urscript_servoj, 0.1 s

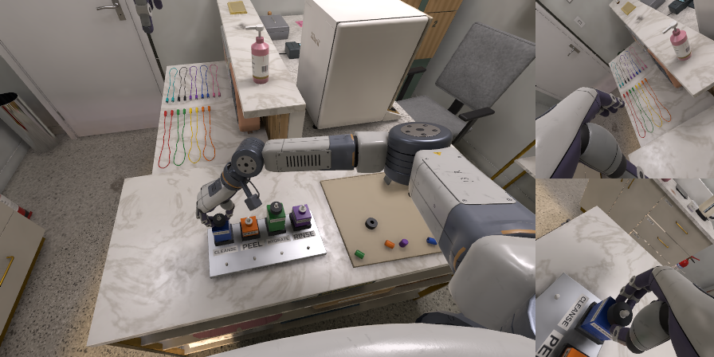R joints 72 24 -95 93 91 -46 -31, 467 49 122, 0 -1 -100, -7 100 -1, 26, tips 15 26 124, 24 67 125, 6 66 125, -10 40 58, -21 40 52. L joints 106 21 -65 78 66 -102 51, 619 80 560, 0 0 -100, -100 0 0, 96, tips 15 12 123, 21 -106 124, 4 -106 125, -13 -107 122, -28 -104 102. Torso joints 803. Base. Camera 124 -16 689, 62 -13 -77, -20 -98 0
servoj([1.2556, 0.4156, -1.6515, 1.6262, 1.5863, -0.8098, -0.5448]) # right
rq_move(186) # right
set_thumb([0.015, 0.026, 0.124]) # right
set_index([0.024, 0.067, 0.125]) # right
set_middle([0.006, 0.066, 0.125]) # right
set_ring([-0.010, 0.040, 0.058]) # right
set_little([-0.021, 0.040, 0.052]) # right
servoj([1.8451, 0.3586, -1.1279, 1.3655, 1.1600, -1.7808, 0.8854]) # left
rq_move(0) # left
set_thumb([0.015, 0.012, 0.123]) # left
set_index([0.021, -0.106, 0.124]) # left
set_middle([0.004, -0.106, 0.125]) # left
set_ring([-0.013, -0.107, 0.122]) # left
set_little([-0.028, -0.104, 0.102]) # left
set_torso([0.803])
set_base([0.000, 0.000, 0.0000])

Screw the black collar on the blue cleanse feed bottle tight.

servoj([1.2413, 0.4591, -1.6662, 1.7640, 1.1933, -0.7558, 0.0584]) # right
rq_move(226) # right
set_thumb([0.017, 0.046, 0.118]) # right
set_index([0.022, 0.056, 0.122]) # right
set_middle([0.006, 0.057, 0.121]) # right
set_ring([-0.010, 0.041, 0.057]) # right
servoj([1.8471, 0.3570, -1.1280, 1.3621, 1.1603, -1.7818, 0.8838]) # left
set_torso([0.802])
set_base([0.000, 0.000, 0.0001])
